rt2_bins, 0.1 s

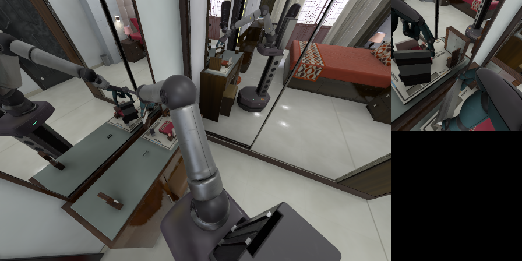R 736 -34 226, 18 33 -93, 78 -62 -6, 76, tips 14 2 125, 23 101 125, 6 84 125, -10 43 56, -22 42 50. Base. Head -38 48. Camera 5 105 775, 53 -41 -75, -61 -79 0

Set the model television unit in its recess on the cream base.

0 130 122 124 127 129 113 93 128 128 128 128 128 128 128 128 128 128 128 128 128 128 128 128 128 128 128 128
